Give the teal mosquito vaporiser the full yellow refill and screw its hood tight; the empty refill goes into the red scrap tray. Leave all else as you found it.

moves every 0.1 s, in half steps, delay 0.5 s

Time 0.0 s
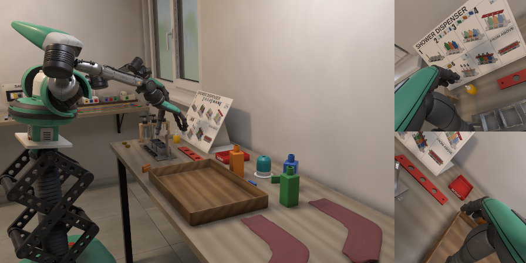C515 R475596613499600500582500557096t515488623i521606624m504606625r487607622l472604602e391519552 L454580706500600500418500443096t515512623i521394624m504394625r487393622l472396602e370555747

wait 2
Li501500500r500511501l500502501
Li502500500m501500500r500542494l502524507
Li502500500m502500500r502563467l506554496
Lr503550448l507561468
Ll505538455
Ll501511465
Ll500500486
Lr500499495l501500495
Ll501499497 B500498499
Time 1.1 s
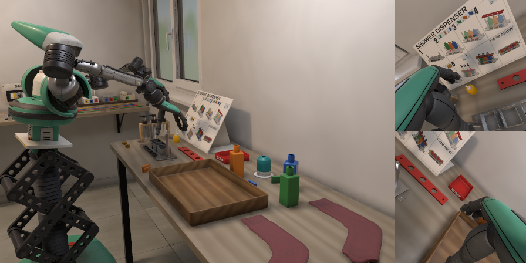C515 R475596613499600500582500557096t515488623i521606624m504606625r487607622l472604602e391519552 L454580706500600500418500443096t515512623i523395624m505394625r488438613l474424609e370555747

Lr500500498l501499499 B502494497
Lr500500499l500499499 B503487493
B505480490
B506473486
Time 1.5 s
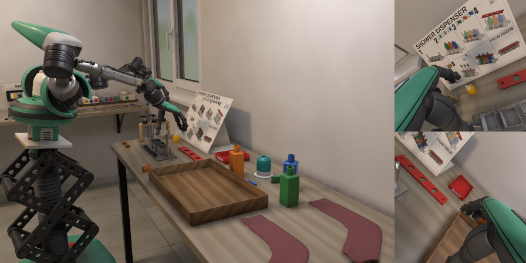C515 R475596613499600500582500557096t515488623i521606624m504606625r487607622l472604602e391519552 L454580706500600500418500443096t515512623i523394624m506394625r490461571l478462563e370555747

R503502495 L503500495 B508467483
B509462480
B510456478
B511451475
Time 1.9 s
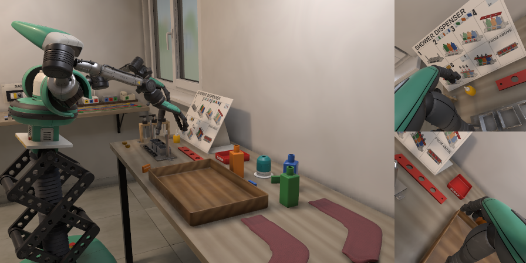C515 R476595611500600500583500557096t515488623i521606624m504606625r487607622l472604602e392519550 L456580704500600499417500444096t515512623i523394624m506394625r490460567l479461561e373555745

B512446472
B512442469
B513438467
B514435466
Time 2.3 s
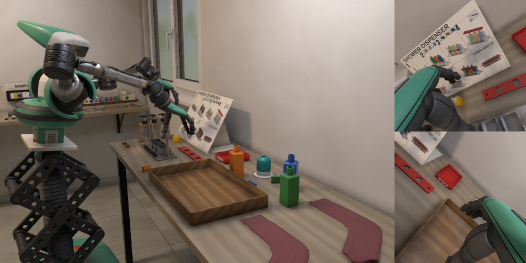C515 R484595595499600500585500553096t515488623i521606624m504606625r487607622l472604602e397519539 L468580689500600499415500448096t515512623i523394624m506394625r490460566l479461560e387555734

B515432465
B515430464
B515429464
B515429464
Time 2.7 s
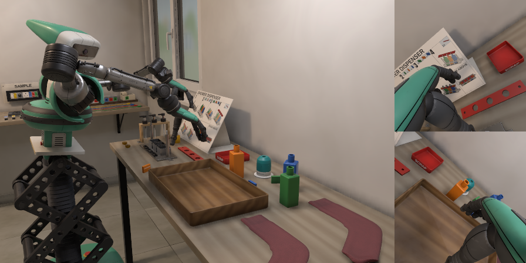C515 R495595568499600500589500546096t515488623i521606624m504606625r487607622l472604602e403519518 L487580663500600499411500455096t515512623i523394624m506394625r490460566l479461560e409555714

B515429463
B515430463
B514432464
B514434466
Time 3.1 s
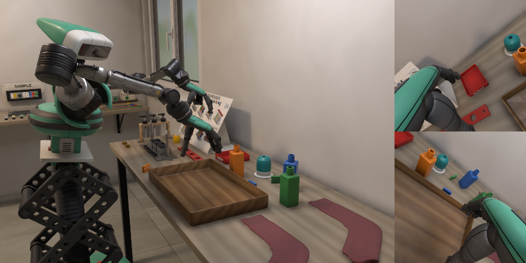C515 R506596532499600500593500537096t515488623i521606624m504606625r487607622l472604602e410519492 L507581628500600499407500464096t515512623i523394624m506394625r490460566l479461560e435555686

B514436467
B514439469
B512443470
B511448473
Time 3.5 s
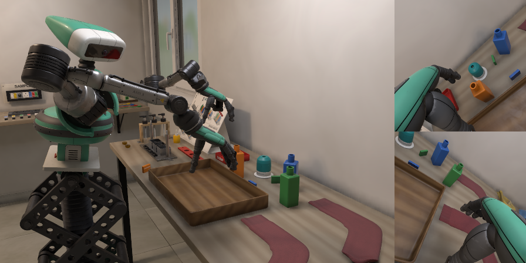C515 R514596493499600501596500527096t515488623i521606624m504606625r487607622l472604602e414519464 L525580588500600500403500474096t515512623i523394624m506394625r490460566l479461560e459555654

B510453475
B510458478
B509463481
B507469484
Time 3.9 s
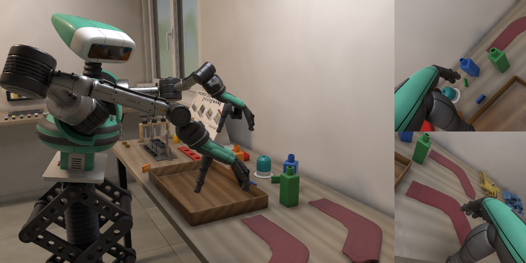C515 R517596457500600501598500517096t515488623i521606624m504606625r487607622l472604602e415519438 L538580551500600500401500483096t515512623i523394624m506394625r490460566l479461560e478555623

B506476488
B504483491
B503490494
hold
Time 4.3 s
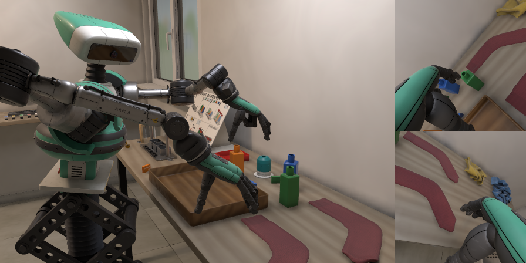C515 R517596430500600501599500510096t515488623i521606624m504606625r487607622l472604602e414519418 L544580521500600500400500490096t515512623i523394624m506394625r490460566l479461560e491555598

hold
L500500507i501502501
L503504521500506500500t500494501i500508501m500506500
L508510539500514500500t500489501i500507501m500512500
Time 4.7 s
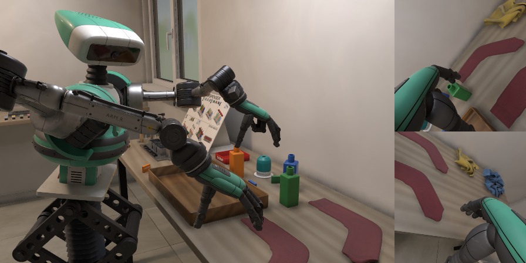C515 R517596416500600501600500506096t515488623i521606624m504606625r487607622l472604602e413519408 L548581506500600500400500494096t515512623i523394624m506394625r490460566l479461560e497555585

L515518568500524500500t500492501i500505500
L521522595500532500500t500495500i500504500m500505500
L521528613500538500500t500495501l500500499
L521528617500538500500t500489501i500506501m500504500r500500497l500500498e456522613
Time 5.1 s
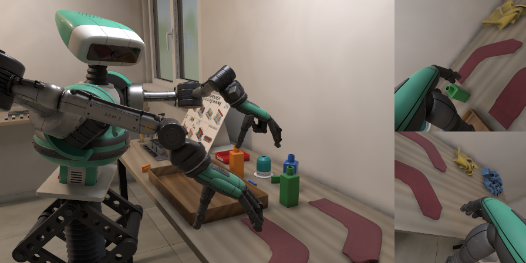C515 R517595415500600501600500506096t515488623i521606624m504606625r487607622l472604602e413519407 L548580505500600500400500495096t515512623i523395624m506394625r490460566l479461560e497555584

L522528615500538500500t500499500i500501500m500501500r499500500l500499500
L523528614500538500500t500503499r500500501l500500501
L523528614499540502500l500500501
L525528615500540500500
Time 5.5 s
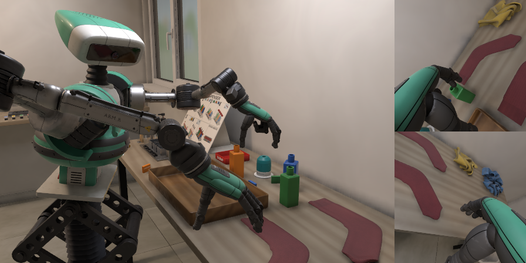C515 R517596414500600501600500506096t515488623i521606624m504606625r487607622l472604602e413519407 L551584518500600500401500510083t515502624i523403625m506405625r490460566l479461560e495559598

L524528616500540500500t500501500
L522528615502540501500
L523528614502538501500
L525528615500538500500
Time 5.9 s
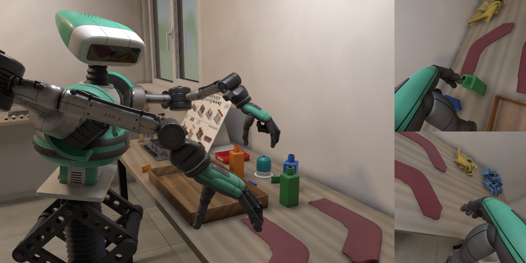C515 R517596415500600501600500506096t515488623i521606624m504606625r487607622l472604602e413519407 L555590541500600500407500537077t515498625i523407626m506407625r490460566l479461559e485564619

L525530615500540500500e491502506
L523534614500540500500e503498495
L521542605501540498500
L517552593501536498500
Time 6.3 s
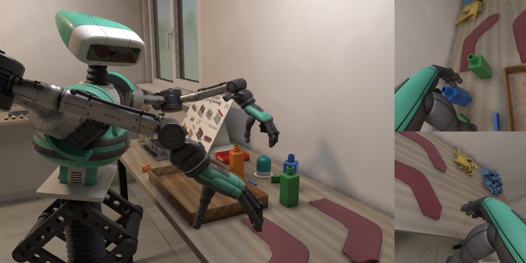C515 R517595415500600501600500506096t515488623i521606624m504606625r487607622l472604602e413519407 L560596565500600500421500561080t515501624i523406626m506406625r490460566l479461560e476567630

L514548569503528499500
L510536547503520499500
L506518523
L502506508500504500500
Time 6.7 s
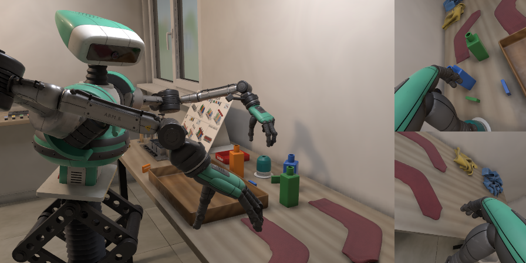C515 R517595415500600501600500506096t515488623i521606624m504606625r487607622l472604602e413519407 L566602589499600499440500580080t515501624i523406626m506406625r490460566l479461560e474568631

hold
hold
hold
hold
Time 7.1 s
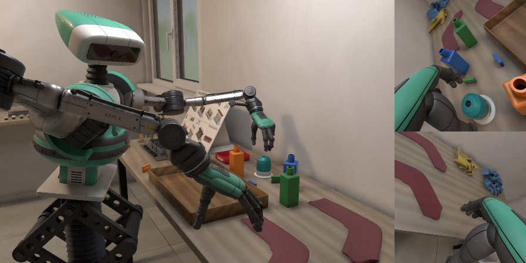C515 R517596415500600501600500506096t515488623i521606624m504606625r487607622l472604602e413519407 L569611604500600499458500591080t515501624i523406626m506406625r490460566l479461560e479569626

hold
L500498500
hold
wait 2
L506514492t500494500i500504500m500505500
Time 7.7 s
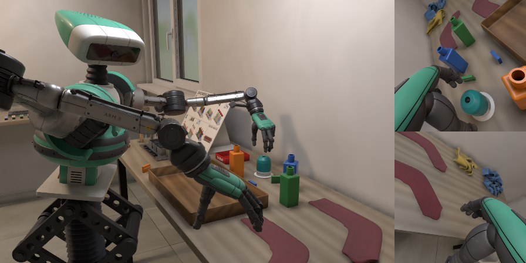C515 R517596415500600501600500506096t515488623i521606624m504606625r487607622l472604602e413519407 L569612605500600499460500592080t515501624i523406626m506406625r490460566l479461560e480568625

L510532485
L509554487i500504500
L507562493t500496500i500501500r500500499
L502558497t500490500i500504500m500505499r500500498l500500498
L501546498t500497500m500503500r499500500l501500500
L500528500t500494500i500509500m500508500r500500501
Li500511500m500512501r500500501l500500501
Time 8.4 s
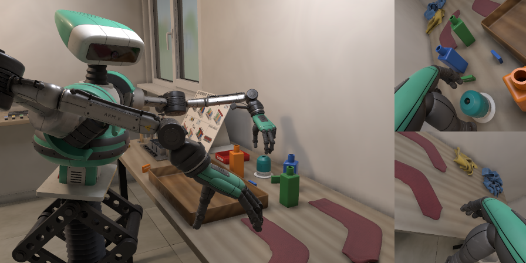C515 R517595415500600501600500506096t515488623i521606624m504606625r487607622l472604602e413519407 L570615603500600499460500592072t515497624i523409626m506410625r490460566l479461560e481569623

L500502500t500496500i500511500m501500500
Lt500495500i500501500m500501500
Lt501481498i499504499m500506498r500500498l500500498
Lt502469494i499511498m500514497r500500497l501500497
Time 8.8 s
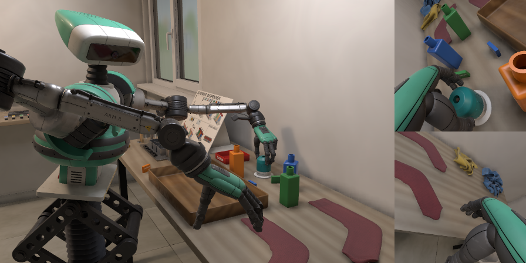C515 R517596415500600501600500506096t515488623i521606624m504606625r487607622l472604602e413519407 L571627602500600499460500592061t515489624i523413626m506414625r490460565l479461559e482573620

L500502500t502467492i499516498m500516496r500500497
L500506500t502467491i498518497m500519495r500500497l501499497
L500512500r500500497
L500516500r500500497l501500498
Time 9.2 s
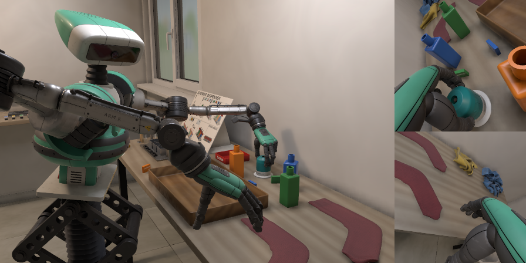C515 R517596415500600501600500506096t515488623i521606624m504606625r487607622l472604602e413519407 L571628602500600499460501592056t515489624i524420626m506417625r490460566l478461560e482574619

L500522500502498501500t502467492m500518496r500500497l500500498
L500524500502486501500
L501528503502472501500r500499497l500500498
L501530503502456501500
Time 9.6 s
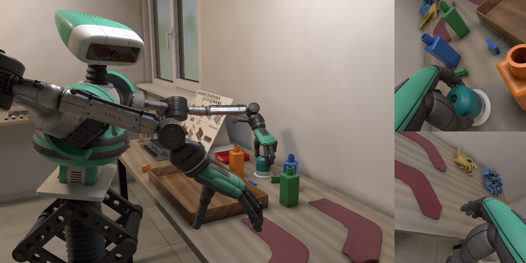C515 R517595415500600501600500506096t515488623i521606624m504606625r487607622l472604602e413519407 L571628602500600499460501592052t516485624i524419625m506418625r490460563l479461556e482574619

L501530506501440503500l500499498
L501532506501418503500
L501532506501402503500i498515498r499499499
L498534506501394503500
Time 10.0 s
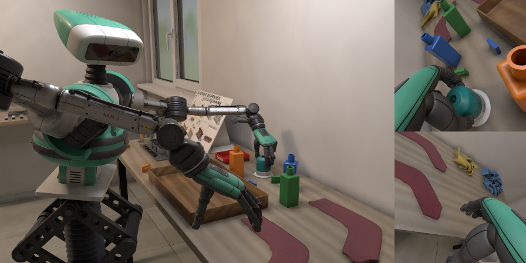C515 R516595415500600501600500506096t515488623i521606624m504606625r487607622l472604602e413519407 L571628602500600500457500590052t515486624i524421625m506419625r490460559l479460554e481575620

L498534506501392503500
L497536505501390503500r500498499l500499499
L496536507501390503500
L496536507501390503500
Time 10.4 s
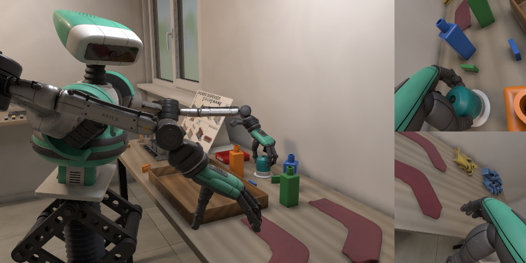C515 R516596414500600501600500506096t515488623i521606624m504606625r487607622l472604602e413519407 L571629601500600500425500566051t514486624i524421625m507419624r490459557l478459552e472578629

L496536507501390503500
L494538508501390506500
L493536507501390506500
L493534507501390506500
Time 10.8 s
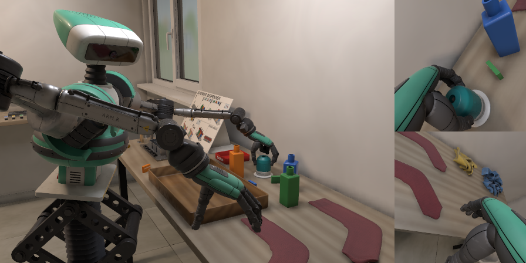C515 R516596414500600501600500506096t515488623i521606624m504606625r487607622l472604602e413519407 L572629601501600499400501498051t514486624i525421625m506419624r490458556l478459551e468578633

L492534504499398504500
L491534503499434504500
L489532502501472506500
hold
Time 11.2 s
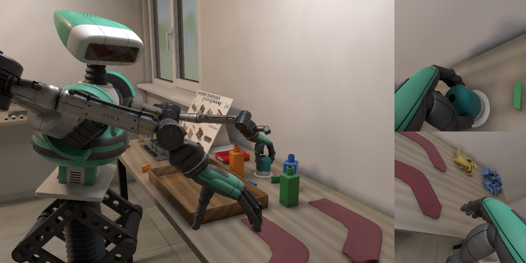C515 R516596414500600501600500506096t515488623i521606624m504606625r487607622l472604602e413519407 L572629601502600499429501429051t516486624i525421625m506419624r490457556l478458550e476582623

hold
L491506503t499474495i498512499m500512498
L492484502t499491499i499504500m500504500
L493482503t499501500i500499500m500499500
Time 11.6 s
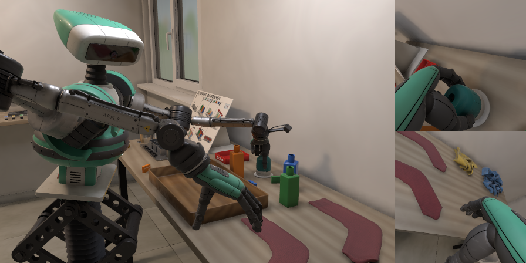C515 R516596414500600501600500506096t515488623i521606624m504606625r487607622l472604602e413519407 L572630602503600500486500401051t517486624i525421625m506419624r490457556l478458550e486582605

Lt501501500
Lt501501500i500498500m500499500
L501496498500508500500t500502500i500498500m500498500
L506498499499548502500t499506500i500495500m500495500r500501501l500501501e478502548
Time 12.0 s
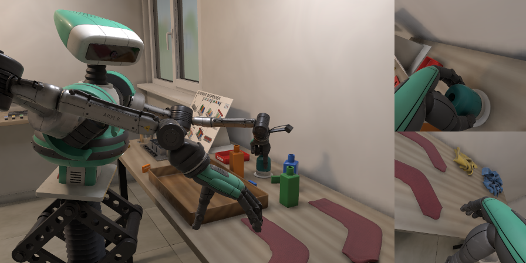C515 R516596414500600501600500506096t515488623i521606624m504606625r487607622l472604602e413519407 L572630602501600501488501401051t519486624i526421625m506419624r490457556l478458550e487581605

L507502500499592502500t498508500i499492500m500491500r500501502l501503503
L503502499499618502500t498505500i498493500r500502506l500501504
L497500498498624499500t498502500i498498500m500498500r500501504l500501503e429496597
L494498498498624499500t498500500m500503500r500501507l501500506
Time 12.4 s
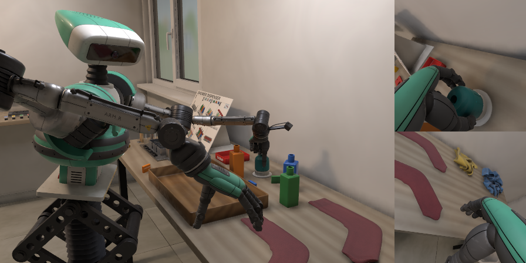C515 R517595415500600501600500506096t515488623i521606624m504606625r487607622l472604602e413519407 L571627602500600500489500401056t519488624i526419625m506417625r490457556l478458550e487581606

L496500499498622499500r500501505l501501504
L498500499498614499500r500501503l501500504e462478547
L499500502498604499500r500500502
L498498503497596501500r500500501l500500501
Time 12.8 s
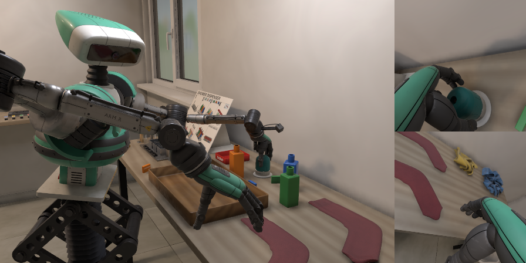C515 R517595415500600501600500506096t515488623i521606624m504606625r487607622l472604602e413519407 L572628602499600500440500420071t517495624i525411625m506409625r490458559l478460553e479582619

L498498503497594501500
L501498503498594499500
L501500503498594499500
L501500503498594499500
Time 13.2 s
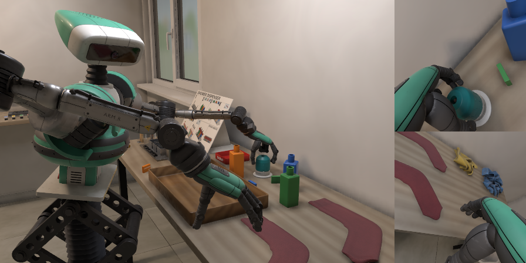C515 R517595415500600501600500506096t515488623i521606624m504606625r487607622l472604602e413519407 L571628601499600500400499492069t515495624i524411625m506411625r490460565l479461558e468579632

L500500500500584500500t500496500i500504500m500503500
L499500497500552500500t500491500i500510500m500509500
L498502499500520500500t500488500i500513500m500512500
Lt500499500i500502500m500504500
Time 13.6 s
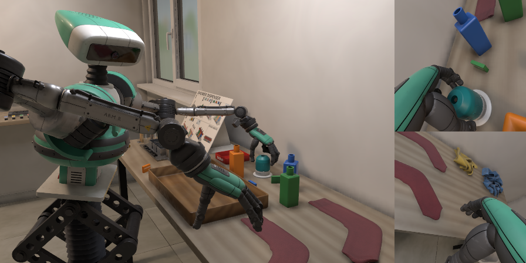C515 R517595415500600501600500506096t515488623i521606624m504606625r487607622l472604602e413519407 L571627602499600500417499556069t515495624i524411625m506412625r490460566l479461559e470577632

Lt500493500i499500500r500500499l500500499
Lt501480497i499506499m500506498r500500497l500500497
Lt502468494i499514498m500513497l501500497
Li499514498r500500497
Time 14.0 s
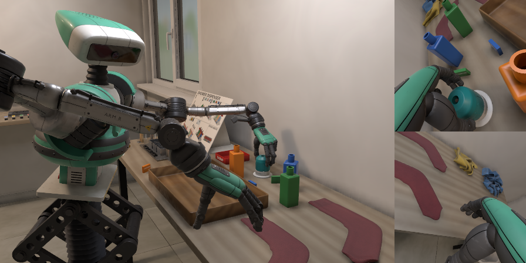C515 R517596415500600501600500506096t515488623i521606624m504606625r487607622l472604602e413519407 L571627602500600500458500591061t515492624i524416625m506415625r490460566l479461559e481575620

Lt502467492i499519497m500518496r500500497l501499498
L500502500l501499498
L500506500500492500500r500500497l500500498
L500514500502460501500t502466492i498517497m499517496l500500498
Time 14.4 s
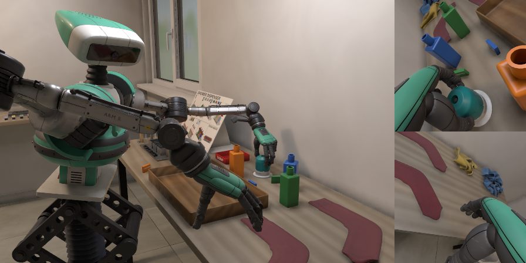C515 R517595415500600501600500506096t515488623i521606624m504606625r487607622l472604602e413519407 L571628602500600500460500592054t515488624i523420625m506419625r490460565l478461558e482575619

L500520500502426501500r500499497l500500498e438522565
L500522500501408498500e431514567
L500522500500404500500r500499498l500499498e442508551
L501522498500404500500e459522526
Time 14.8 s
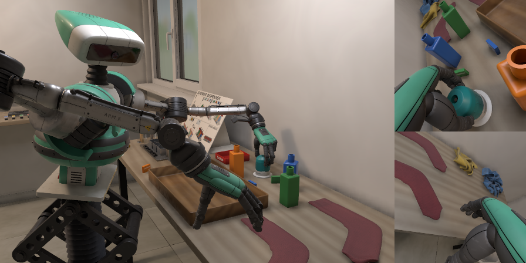C515 R517595415500600501600500506096t515488623i521606624m504606625r487607622l472604602e413519407 L571628602500600500459500591051t515487624i524421625m507420625r490460561l479460555e482575619

L501522498500402500500r499499498e473550497
L501522498500396500500e489566473
L503522499499388502500e509556458
L502522501500380500500
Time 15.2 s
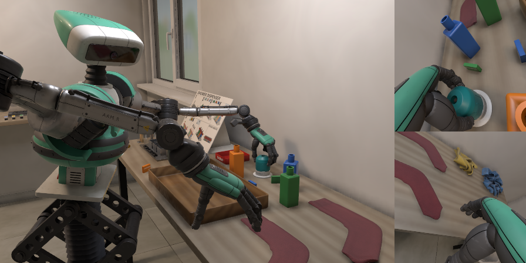C515 R516595415500600501600500506096t515488623i521606624m504606625r487607622l472604602e413519407 L571628602500600500420500560051t515487624i524422625m506420625r490459558l479460553e472577629

L502520501502376501500
L502520501502374501500
L502520501502374501500e571492403
L502520501502376501500t505467493i499515498m500515497r500499500l500499500e575472394
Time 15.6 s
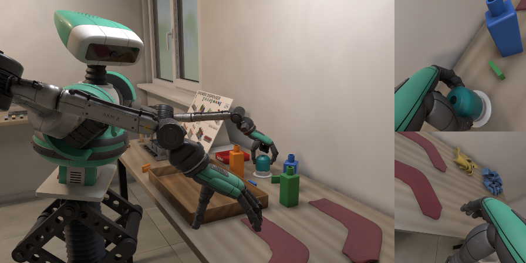C515 R516595415500600501600500506096t515488623i521606624m504606625r487607622l472604602e413519407 L571628602500600500400500494051t512487624i523422625m506420625r490458556l478459551e467584631

L500512500502406501500t503484498i499507499m500508499
L499498497502452501500t501500500i499500500m500501500r500501500l500501500
L501494498t501502500i500499500m499500500r500501500l500501500
Lt500502500m500500499
